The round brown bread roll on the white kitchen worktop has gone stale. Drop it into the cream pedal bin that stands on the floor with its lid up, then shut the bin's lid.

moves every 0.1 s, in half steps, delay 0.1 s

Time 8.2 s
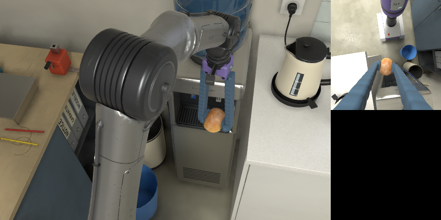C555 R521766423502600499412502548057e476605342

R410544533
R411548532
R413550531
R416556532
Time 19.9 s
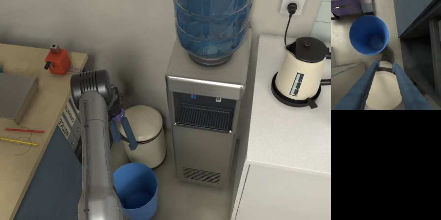C555 R416913490500600503412499548069e425719426

R499512503
R500510504
R500508504
hold
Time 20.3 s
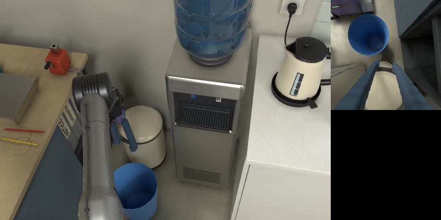C555 R416917490500600502412499548069e425722427

hold
hold
R500498500
hold
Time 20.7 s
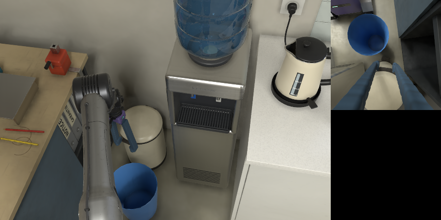C555 R416918490500600502412499547069e425724427

R500496500500500500500
hold
R500496500
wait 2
R500496500
R500496500500500500523
hold
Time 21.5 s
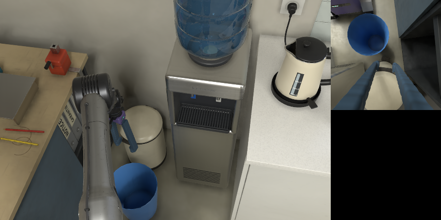C555 R416918490500600502412499547069e425724427

hold
hold
R500492500
R501476502
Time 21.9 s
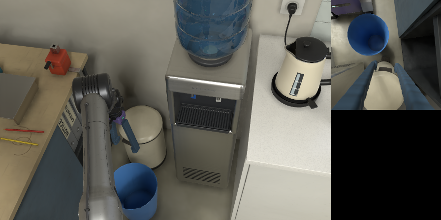C555 R416918490500600502412499547092e425724427

R500454504
R500432504
R500416500497500499500
R500400500
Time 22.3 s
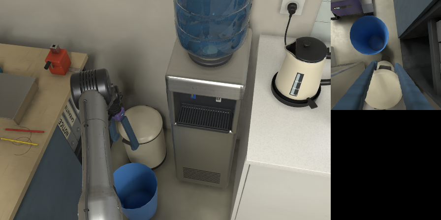C555 R416909491500600503412498547092e425716426

R500396500496502500500
R500404500
R499420498496500500500
R499440498
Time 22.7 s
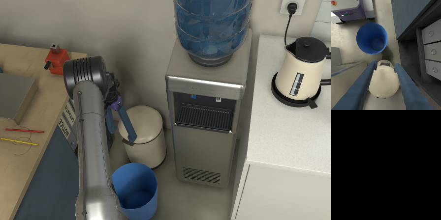C555 R416891491500600502412499548092e426698423

R500462500
R500482500
hold
hold
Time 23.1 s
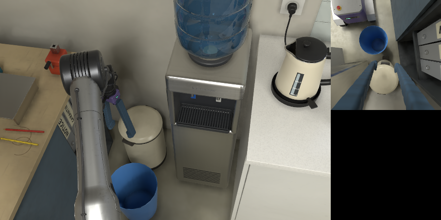C555 R416880491500600501412500548092e426692421

hold
hold
hold
hold
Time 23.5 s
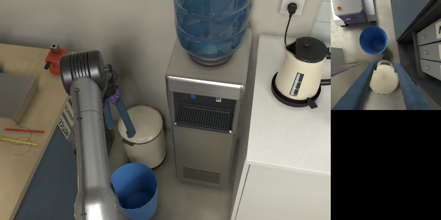C555 R415880491500600500412500548092e426692421

hold
hold
hold
hold
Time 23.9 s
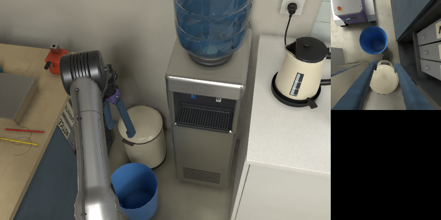C555 R415880491500600500412500548092e426692421

hold
hold
hold
hold
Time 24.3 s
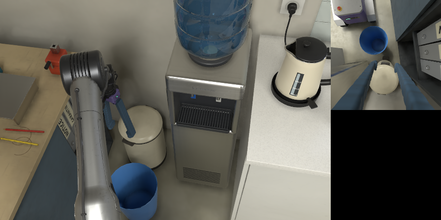C555 R415880491500600500412500548092e426692421

done
